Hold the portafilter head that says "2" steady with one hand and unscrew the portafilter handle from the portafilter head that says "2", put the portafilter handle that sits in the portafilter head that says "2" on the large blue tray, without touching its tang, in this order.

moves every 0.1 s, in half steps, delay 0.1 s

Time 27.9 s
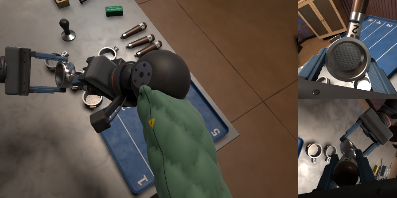C564 R475600305434570528428431504029e531571164 L459619322594532515493559420069e287594349

R504500499572422437500
R506498500572422437500
R504498501571422438500e507528498
R504498501571424438500
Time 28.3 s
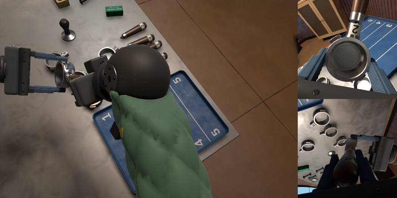C564 R476601306452580536425484436029e532573164 L459619322594532515493559420069e287594349

R503496503572422437500
R503494503571424438500e514548486
R501492501570422437500
R500490500571422435500
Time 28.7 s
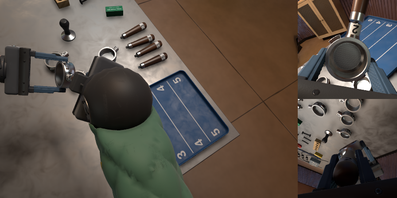C564 R477601307464576554477549416029e535580159 L459619322594532515493559420069e287594349

R499490501568426438500e514572483
R500490500565430441500e510572490
R499488499563432444500e507576496
R497490497559436448500
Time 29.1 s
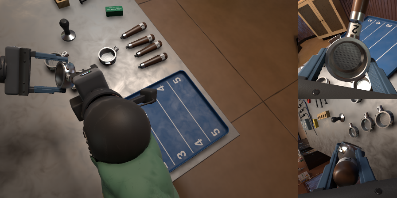C564 R477599308462561569542578454029e538593154 L459619322594532515493559420069e287594349

R496490496557438450500
R496492496543454461500
R499494496524476478500
hold
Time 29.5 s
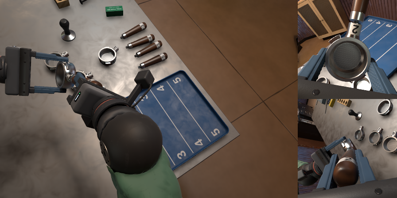C564 R476599308452550573574567503029e539608153 L460619322594532515493559420069e287594349

hold
R500494494500500500513
R501496496
hold
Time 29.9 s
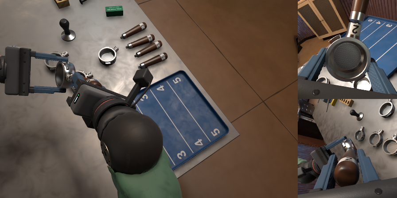C564 R476598308452549573575566504042e539609153 L459619322593532515493559420069e287594349

hold
R499498496496504504500 L500494497
R500498497478524520500
R501500496458544537500e497440509
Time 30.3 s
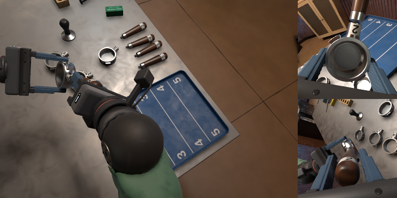C564 R476599308453550572573568501042e539609153 L460619322593532515492559420069e287594349

R501500496446558548500 Le509496503
R503502494441564552500
R501500493439566555500
R503504491432570559500
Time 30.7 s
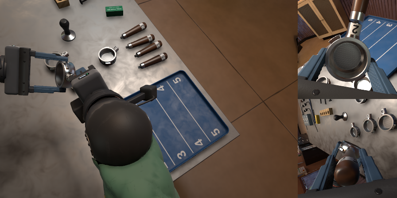C564 R477599308463563568536578448042e538593153 L459619322593532515493559420069e287593349

R503502491428576563500
R498502490428576563500
R496500490429576562500e482456538
R496498490428576563500e482460538
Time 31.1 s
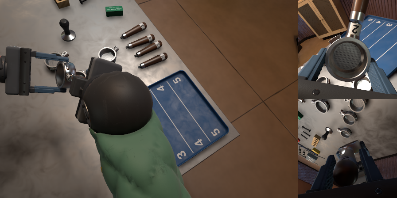C564 R477601307463577551468541415042e535581158 L460619322593532515492559420069e287593349

R496496490429576562500
R496498490429576562500
R494496492429576562500
R493494493428576563500e492494520
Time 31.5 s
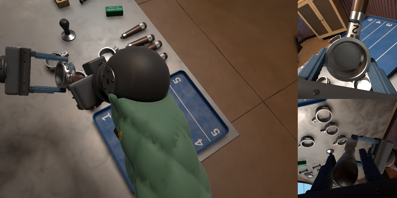C564 R476601305450579534422475443042e532574163 L459619322593532515492559420069e287593349

R494494494428576563500e493494516
R493490496429578565500
R491492497429578565500
R496492499428576563500
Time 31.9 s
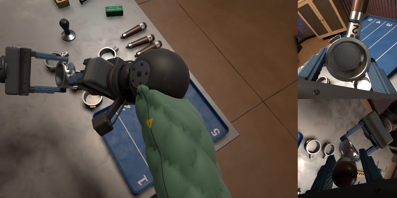C564 R475600305432567528433427512042e531571164 L459619322593532515492559420069e287593349

R497492500428576563500e503498489
R496490501430576563500e501486482
R497490503429578565500
R500492503428578563500
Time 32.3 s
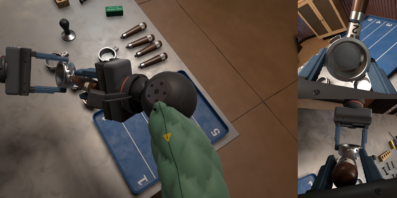C564 R474599306423550539493432573042e532569159 L460619322593532515492559420069e287593349

R501492501428576563500
R503494503430574563500
R504496504429578565500e477430483
R503498503428576563500
